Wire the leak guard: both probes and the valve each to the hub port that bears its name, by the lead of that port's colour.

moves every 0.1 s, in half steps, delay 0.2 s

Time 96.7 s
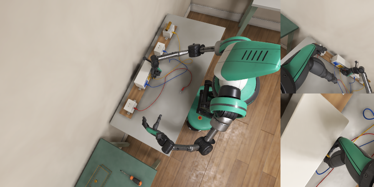C570 R465832394464567435541574553007t515538622i524561625m506560624r490543556l478542551e555792427 L470758291503536593597475506096t515512623i521394624m504394625r487393622l472396602e551797246

R492500503
hold
R500500500
hold
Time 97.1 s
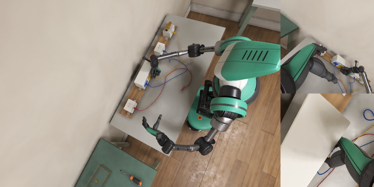C570 R464832395464567435542574553007t514538622i523561625m506560624r490543556l478542551e554790426 L470758291503536593597475506096t515512623i521394624m504394625r487393622l472396602e551797246

hold
hold
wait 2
R494500499t502508498i499494499m500495499
R490502499t503513495i499491497m499493497
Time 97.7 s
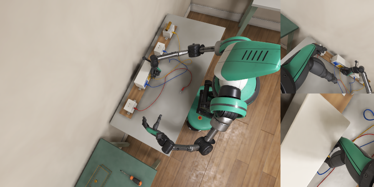C570 R464832395464567435541574553007t515538622i523561625m506560624r490543556l478542551e554791426 L470758291503536593597475506096t515512623i521394624m504394625r487393622l472396602e551797246

R489500502t503516495i499490497m499492497
R489496505t504517494i499489496m499490496
R485496507
R484494508
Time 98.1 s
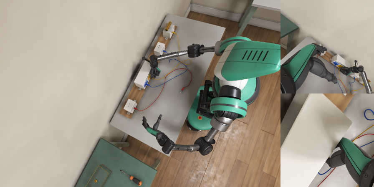C570 R463832394465567435542574553006t514539622i524561625m505560625r490543556l478542551e553790425 L470758291503536593597475506096t515512623i521394624m504394625r487393622l472396602e551797246

R484494508
R485496507
R487496506t504517493
R487496506
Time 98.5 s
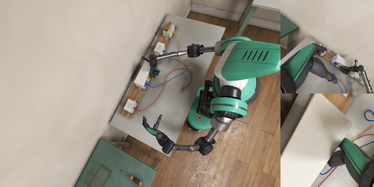C570 R462832395464567435542574553006t514539622i524561625m505560625r490543556l478542551e552788424 L470758291503536593597475506096t515512623i521394624m504394625r487393622l472396602e551797246

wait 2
Rt504515495
R497496502t504513495i498490497m501491496
R505498497t504512496m501492497
R508498495t503511496
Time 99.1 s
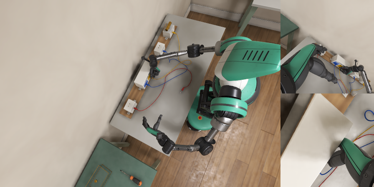C570 R462832395464567435542574553006t513540622i524561625m505560625r490543556l478542551e552788424 L471758291503536593597475506096t515512623i521394624m504394625r487393622l472396602e551797246

R510498494i498491497
R510498494t501509497i498492498m500493497
Rt501511496i498491497
R504498495
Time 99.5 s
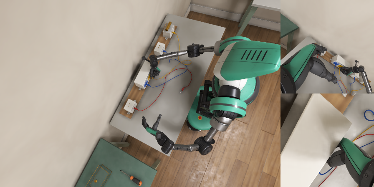C570 R463832395464567435542574553007t515539623i524561625m506560625r490543556l478542551e553790426 L469758291504536593597475506096t515512623i521394624m504394625r487393622l472396602e551797246

R502498496
hold
hold
R502498496t499510497i499492498m499495498l500500501
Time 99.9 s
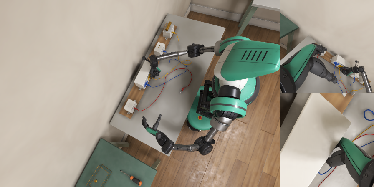C570 R463832395464567435542574553007t517538623i524561625m507559625r490543556l478542551e553790426 L470758291503536593597475506096t515512623i521394624m504394625r487393622l472396602e551797246

R501498497t499504499i499496499m499498499r500499504
R503496498t498494501i500503500m499505500l501498504
Rt498490501i500505500m500507501r500498508l501498507
Rt498489501m500507501
R503498501t499494500i500503500m500503500r500499505
Rt500498500i500501500l500500502
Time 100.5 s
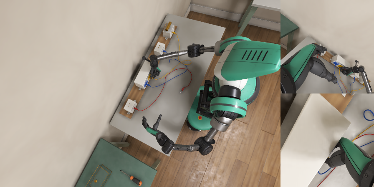C570 R463831395464567435541574553015t516534624i524564625m506563625r490541561l479540555e553790426 L470758291503536593597475506096t515512623i521394624m504394625r487393622l472396602e551797246

hold
hold
R505494504
R513486509t500499500m500501500
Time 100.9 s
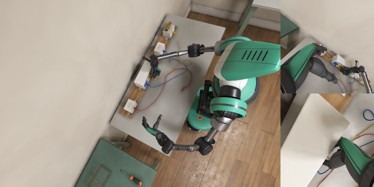C570 R464831395464567435541574553024t515527624i524566626m506566625r490540566l479539559e554790426 L470758291503536593597475506096t515512623i521394624m504394625r487393622l472396602e551797246

R526476514505498504500e519506533
R537470514513494509500e528510544
R548472500525490517500e534518542
R551480484536486522500e535522537
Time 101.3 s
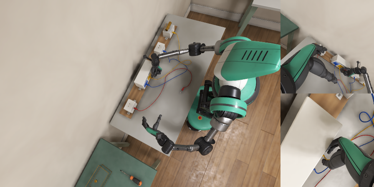C570 R468827397463568437538573557025t515527624i524566626m506567625r490540566l479539559e557792432 L470758291504536593597475506096t515512623i521394624m504394625r487393622l472396602e551797246

R555486472544482529500
R559488467549478533500
R560488464550478534500
R563490465551476531500
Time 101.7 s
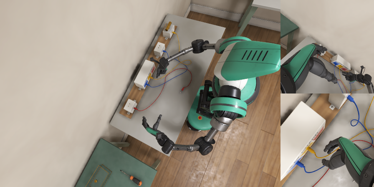C570 R478824394456576452520560577025t515527624i524566626m506567625r490540566l479539559e563795438 L470758291504536593597475506096t515512623i521394624m504394625r487393622l472396602e551797246

R566494462551470527500
R570498460549464521500e504492514
R576502459544458510500e499488513
R578506459542454499500e497486509
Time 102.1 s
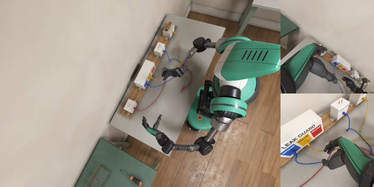C570 R491823387447580472493529596025t515527624i524566626m506567625r490540566l479539559e567797442 L470758291504536593597475506096t515512623i521394624m504394625r487393622l472396602e551797246

R576510459538450490500e488478508
R574514460536450482500e483474504
R572518461532450475500e483480496
R568518461528452470500e485486491
